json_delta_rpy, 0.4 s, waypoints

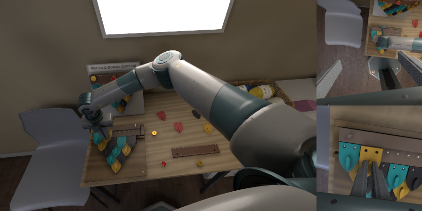R 575 85 69, 0 0 -100, -26 -96 0, 9. L 611 171 690, 0 0 -100, 0 -100 0, 128. Base. Head -21 50. Camera 129 -27 768, 59 -24 -77, -37 -93 0

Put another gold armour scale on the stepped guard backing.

{"right": {"position": {"x": 0.0, "y": -0.8, "z": -4.4}, "grip": 0.00}, "left": {"position": {"x": -0.1, "y": 0.0, "z": 0.0}, "rotation": {"roll": 0.1, "pitch": -0.1, "yaw": 0.0}}, "base": {"forward": 0.1, "left": 0.0, "turn_left": 0.0}}
